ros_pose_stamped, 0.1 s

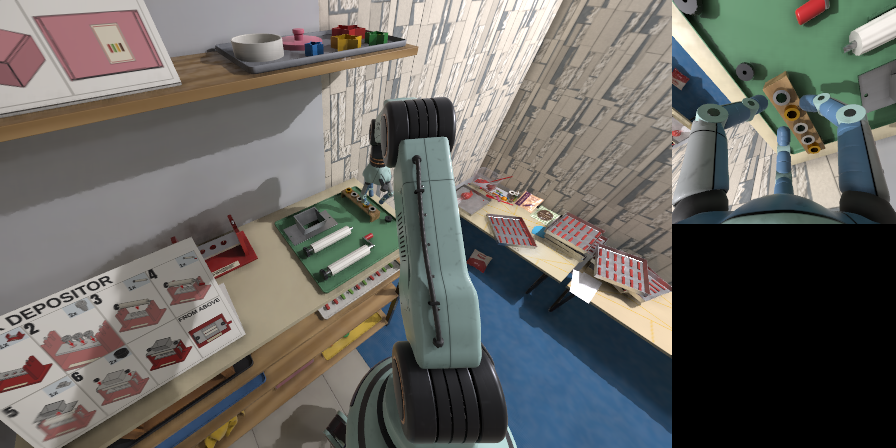R 429 -420 952, -1 2 -100, 91 40 0, 42, tips 0 -30 146, 25 14 147, -26 14 147. Base. Camera 29 155 1543, 50 -48 -73, -69 -72 0
pose: {position: {x: 0.4292, y: -0.4204, z: 0.9515}, orientation: {x: -0.546, y: -0.838, z: -0.004, w: 0.008}}
gripper: {position: 0.0425}
thumb: {thumb_x: 0.0000, thumb_y: -0.0295, thumb_z: 0.1463}
index: {index_x: 0.0251, index_y: 0.0143, index_z: 0.1466}
middle: {middle_x: -0.0255, middle_y: 0.0143, middle_z: 0.1465}
base: {forward: 0.0000, left: 0.0000, turn_left: 0.000}

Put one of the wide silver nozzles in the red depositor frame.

pose: {position: {x: 0.4285, y: -0.4294, z: 0.9263}, orientation: {x: -0.550, y: -0.835, z: -0.004, w: 0.008}}
gripper: {position: 0.0426}
thumb: {thumb_x: 0.0000, thumb_y: -0.0296, thumb_z: 0.1464}
index: {index_x: 0.0255, index_y: 0.0144, index_z: 0.1467}
middle: {middle_x: -0.0258, middle_y: 0.0144, middle_z: 0.1466}
base: {forward: 0.0000, left: 0.0001, turn_left: 0.000}
